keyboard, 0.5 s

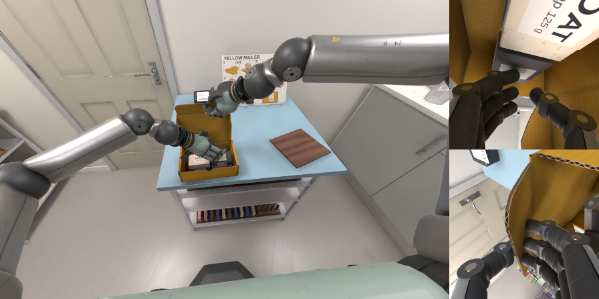R -51 294 490, -58 60 55, 9 72 -69, 0, tips 0 -11 145, 23 9 146, 0 5 146, -23 1 144. L -26 466 431, 66 69 31, -43 -1 90, 13, tips 0 16 145, 23 -14 146, 0 -14 147, -23 -15 147. Base. Head -6 47. Camera 550, 0 73 68, 100 0 0

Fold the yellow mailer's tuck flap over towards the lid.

R> a1 f20 s1 i20 j3
